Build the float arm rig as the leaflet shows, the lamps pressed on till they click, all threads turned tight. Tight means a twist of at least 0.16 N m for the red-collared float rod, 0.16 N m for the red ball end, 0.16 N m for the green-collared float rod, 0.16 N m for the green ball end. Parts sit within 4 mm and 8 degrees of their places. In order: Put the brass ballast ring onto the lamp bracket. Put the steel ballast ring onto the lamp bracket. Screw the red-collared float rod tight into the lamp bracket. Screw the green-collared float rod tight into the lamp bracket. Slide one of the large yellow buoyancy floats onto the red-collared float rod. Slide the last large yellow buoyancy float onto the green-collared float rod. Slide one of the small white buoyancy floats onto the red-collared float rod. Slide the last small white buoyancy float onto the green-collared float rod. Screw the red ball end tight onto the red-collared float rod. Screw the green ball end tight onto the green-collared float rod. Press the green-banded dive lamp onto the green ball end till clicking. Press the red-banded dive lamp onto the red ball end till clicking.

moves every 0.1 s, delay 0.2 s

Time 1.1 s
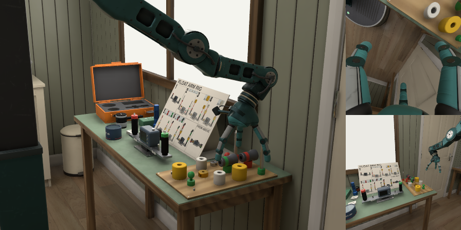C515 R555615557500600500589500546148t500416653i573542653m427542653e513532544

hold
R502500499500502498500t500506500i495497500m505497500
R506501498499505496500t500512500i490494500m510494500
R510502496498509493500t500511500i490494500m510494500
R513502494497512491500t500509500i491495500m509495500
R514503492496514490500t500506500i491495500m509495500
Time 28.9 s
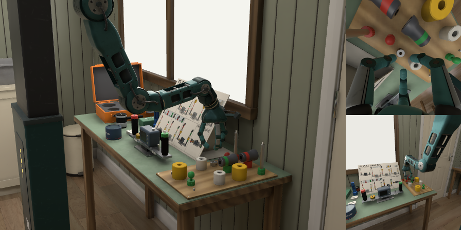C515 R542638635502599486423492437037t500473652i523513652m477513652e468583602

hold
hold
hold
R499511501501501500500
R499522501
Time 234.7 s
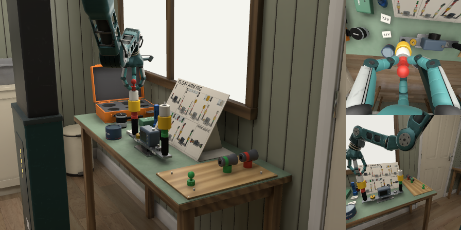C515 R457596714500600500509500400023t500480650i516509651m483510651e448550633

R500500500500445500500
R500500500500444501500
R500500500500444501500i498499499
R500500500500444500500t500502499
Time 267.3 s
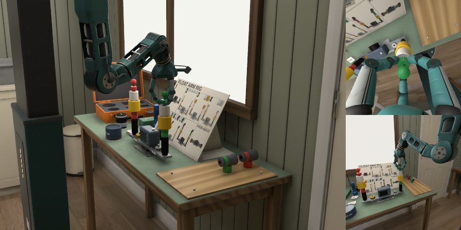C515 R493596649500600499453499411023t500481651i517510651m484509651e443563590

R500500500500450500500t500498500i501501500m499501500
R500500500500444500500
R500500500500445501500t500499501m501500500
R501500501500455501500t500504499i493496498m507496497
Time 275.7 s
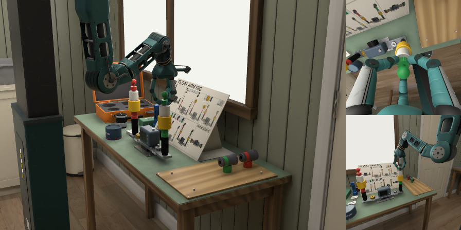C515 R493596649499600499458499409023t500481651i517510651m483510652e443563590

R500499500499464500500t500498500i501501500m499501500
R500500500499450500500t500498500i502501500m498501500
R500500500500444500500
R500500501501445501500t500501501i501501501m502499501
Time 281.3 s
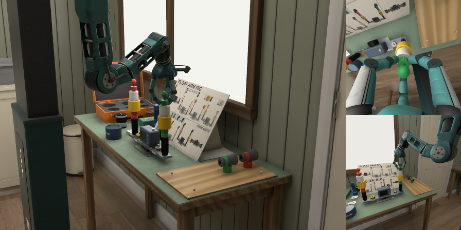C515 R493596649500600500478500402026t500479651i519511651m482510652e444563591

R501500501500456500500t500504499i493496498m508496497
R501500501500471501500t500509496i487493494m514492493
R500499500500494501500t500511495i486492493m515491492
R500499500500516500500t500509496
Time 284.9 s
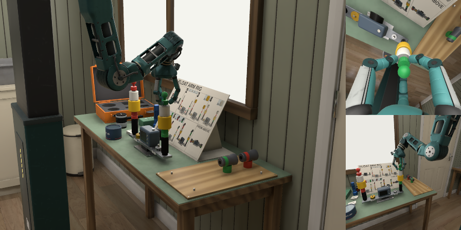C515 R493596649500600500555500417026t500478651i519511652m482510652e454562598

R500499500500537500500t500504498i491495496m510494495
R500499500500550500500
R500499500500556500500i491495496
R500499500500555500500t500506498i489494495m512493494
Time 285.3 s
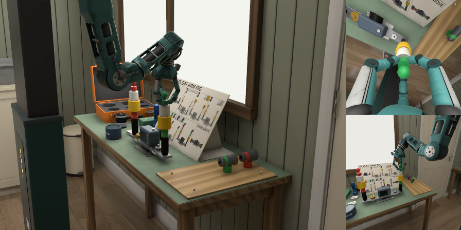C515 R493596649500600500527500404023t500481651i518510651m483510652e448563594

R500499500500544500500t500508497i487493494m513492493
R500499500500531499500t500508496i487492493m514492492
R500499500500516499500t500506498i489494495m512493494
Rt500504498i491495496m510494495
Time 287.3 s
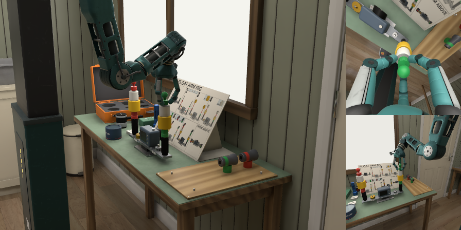C515 R493596649500600499550499414025t500479652i518510652m483510653e453562597

R499499500500556500500t500525485i468481475m535480472
R499498500500556499500
R500498501501545499500
R502498501501531498500t500520489i473485482m525486482
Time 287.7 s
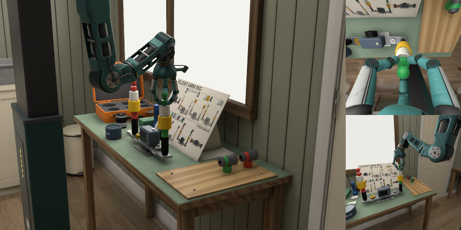C515 R493596649499600499478499403021t500480651i517510651m486508651e445563591

R501498501500508499500t500507497i490494495m509495495
R501498501500485500500t500499500i499500500m499501500
R501498500500465500500t500498500i500500499m498501500
R501499500500451500500t500498500i500500499
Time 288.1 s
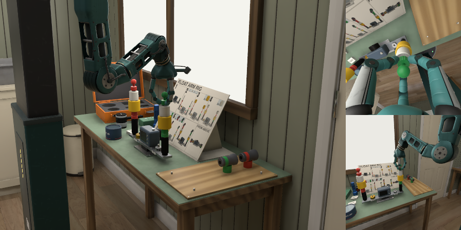C515 R493596649499600499464499407023t500480651i518511652m485509651e443563590

R501500500500444500500
R501500501500444500500t500502499i495497498m505497498
R500500501500455501500t500514494i481489490m519489489
R500500501500470501500t500524488i470483480m531482478
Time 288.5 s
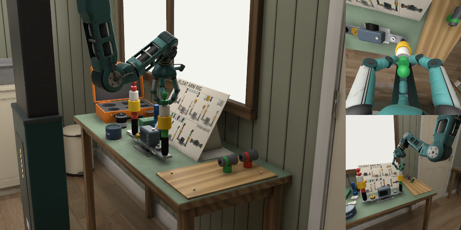C515 R493596649501600499537499407026t500478651i519511651m483510652e451562595

R500499501500493501500t500525486i467481475m534480473
R500499501500515500500m533481474
R500499501500536500500
R500499500500550500500
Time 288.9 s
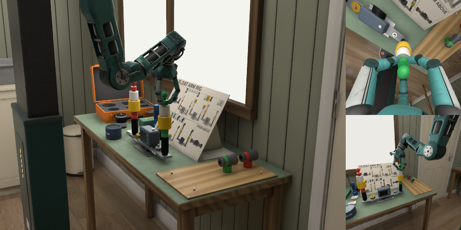C515 R493596649500600499550499413021t500481650i516510650m484509651e453562597

R500499501501556500500
R500498501501556499500
R500498501501545499500
R502498501500530499500t500519490i473485483m524487484
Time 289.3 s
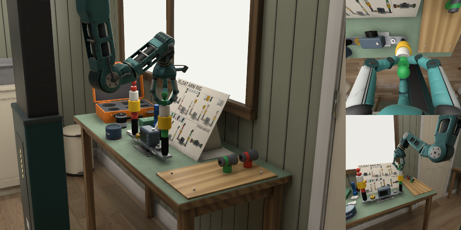C515 R493596649499600499478499403020t500481650i518510651m487508650e444563591

R502498501500507500500t500507497i490494495m509495495
R502498500500486500500t500499500i499500500m499500500
R502498500500465500500t500498500i500500499m499501500
R501499500500450500500
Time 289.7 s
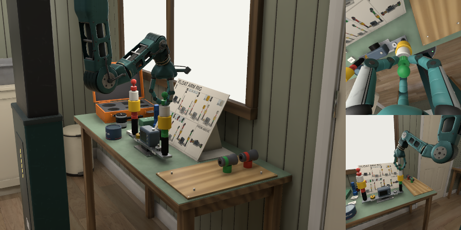C515 R493596649499600500464499407023t500480651i518511652m485509651e443563590

R501500500500444500500i499500499
R501500500501444500500t500499502i502501501m499501501
R500500501501454500500t500505502
R500500501500468501500t500501500i496497499m506497498
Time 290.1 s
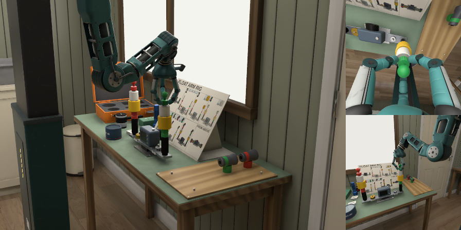C515 R493596649500600499536499407027t500478651i519511651m482510652e451562595

R500500500500489501500t500513493i480489490m521488488
R500500499500509501500t500521486i469482478m533481476
R500499500500529500500t500522487i471483479m532481476
R500499500500544500500t500515492i479488487m525485484
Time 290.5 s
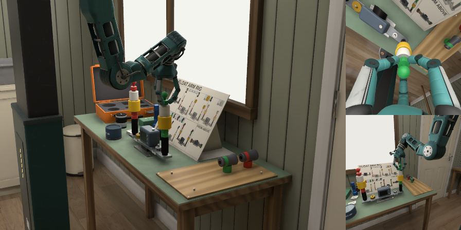C515 R493596649500600500554500416021t500482650i517510651m483510652e454562597

R500499500500551500500t500517490i476486484m528484480
R499499500500551499500t500520488i473484480m530482477
R500498500501539499500t500523486i470482477m533481474
R500498501501525499500
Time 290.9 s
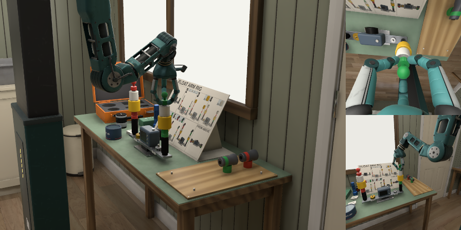C515 R493596649500600499489499401022t500481650i517510650m484509651e446563592

R501498501500513500500m530482476
Ri470482477m531481476
hold
hold
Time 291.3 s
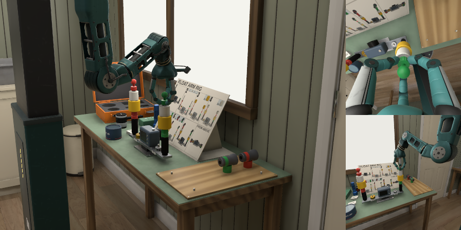C515 R493596649499600500467499405021t500481650i517510650m485509651e444563590

R500498500500511499500i470481477m531481476
R501498500500520500500i470481476m531481475
R501498500500516500500t500523487i469481476m530481476
Ri469481476m530481476
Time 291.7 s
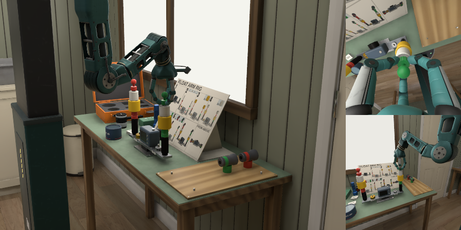C515 R493596649499600500455499411021t500481650i517510650m485508651e443563590

Ri470481476m530481476
Ri470480476m530481476
Rt500518491i476484484m524485483
Rt500506498i491494496m509494496
Rt500499500i500500501m500500501
R500498500500502500500t500499500i501501500m499500500
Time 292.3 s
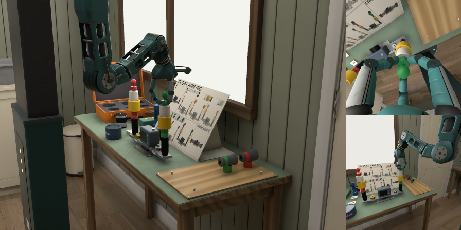C515 R493596649500600499451499413021t500481650i517510650m485509651e443563590

Rt500499499i501501499m499500499
Rt500498499i502501499m500500498
Rt500494500i505503500m495503499
Rt500492501i507504501m491505500
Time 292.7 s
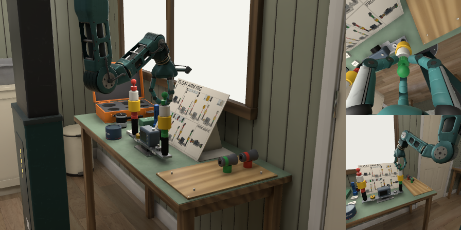C515 R493596649500600500450500414026t500478650i519511651m482510652e443563590

R500501500t500494502m491505501
Rt500496502i504502501m495503501
R500498500
R500488500
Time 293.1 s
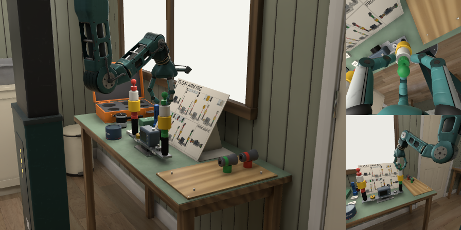C515 R493596649500600500449499414042t500471652i525515652m474515652e443563590

R500477500t500497500i503502500m497501500
R503470499500499499500t500495500i505503500m496502500
R507468497498497499500
R517477494496494499500
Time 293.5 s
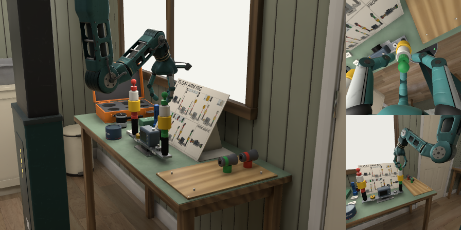C515 R493589649500600500450500414048t500468653i528516652m472516652e445563593

R528489491494490499500
R539503488493487499500
R546513486494485499500
R548520484496485499500
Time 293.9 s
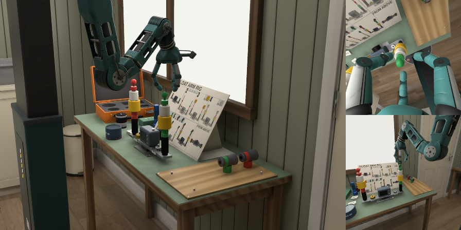C515 R502581646502600494460495409055t500465653i531518652m470518652e455561599

R546523484498486499500
R544527483500487499500
R542530481501488499500
R539532480503490499500
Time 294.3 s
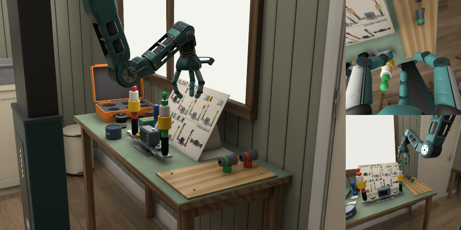C515 R522590639505599489480490403055t500464653i531518652m470518652e464559599

R537534479505491498500
R534537477506492498500
R531538476507494497500
R526540476507497497500
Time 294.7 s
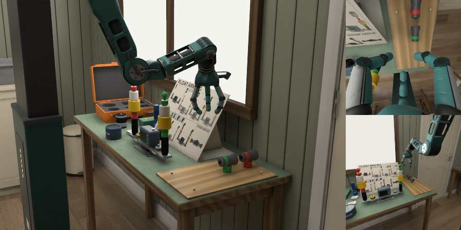C515 R537603632506600494493494400055t500464653i531518652m470518652e470557597

R521541477506498497500
R514536483504499497500
R507529489503500498500
R502516495
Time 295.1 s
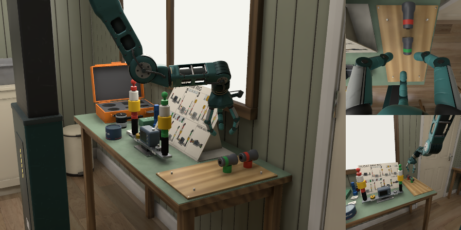C515 R549622621510599505499505400055t500464653i531518652m470518652e479554592

R500505499500500499500
hold
hold
R500500500
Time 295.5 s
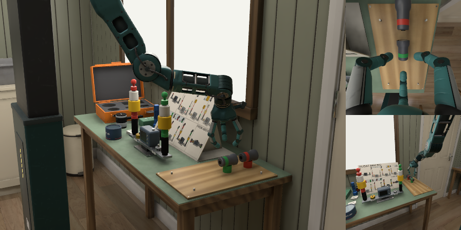C515 R550627619512599507499507400055t500464653i531518652m470518652e480553591

R500505500e499506500
R500512500e499513500
R500516500e499517500
R500514500e499515500
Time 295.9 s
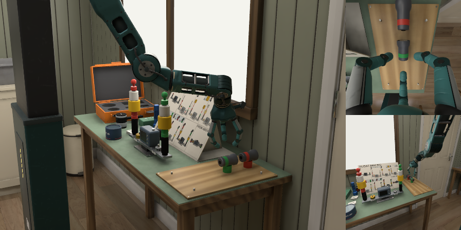C515 R550629619512599507499507400055t500464653i531518652m470518652e480556591

hold
hold
hold
hold
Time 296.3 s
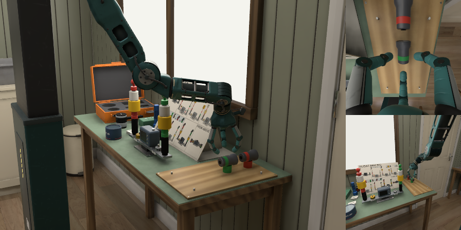C515 R550634619512599506499507400055t500464653i531518652m470518652e480560591

hold
R500510499
R499519499
R499523499
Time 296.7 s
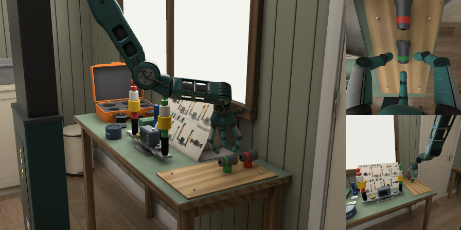C515 R550635619512599506499507400055t500464653i531518652m470518652e480559591

R500522500
R500517500
R500511500
R500507500
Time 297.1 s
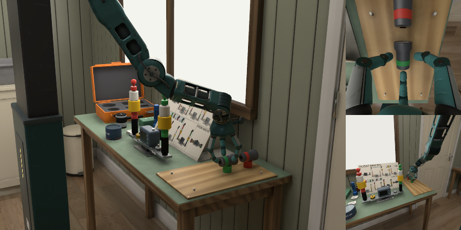C515 R550644619512599506499507400055t500464653i531518652m470518652e485557591

R500505500
hold
R500502500500499500500
hold
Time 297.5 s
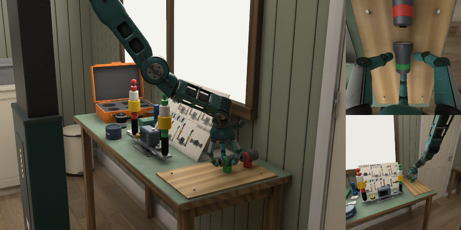C515 R550646619512599507499507400055t500464653i531518652m470518652e487555592

Rt500506500i496498500m504497500
Rt500511500i491495500m509495500
Rt500512500i490494500m510494500
Rt500505500i492495500m504498500
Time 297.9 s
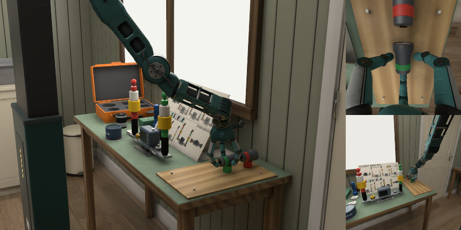C515 R550646619512599507500507400046t500470653i528516652m473516652e488555592

Ri499499499
Rt500516492i481489490m519489490
Rt500529485i467481478m534480478
Rt500528485i467481479
Rt500528485i466480478m532481479
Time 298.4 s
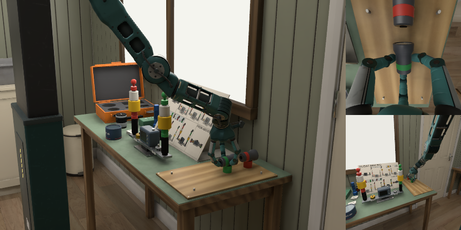C515 R550647619512599507500507400036t500475652i524514652m478513652e488555592

Rt500529484i466480477m532481478
Ri465480476m533481477
Rt500530483i464479475m534481476
Ri464479474m534480475
R500494500t500531482i463478473m535480474
R500483500t500532481i462478472m536479473
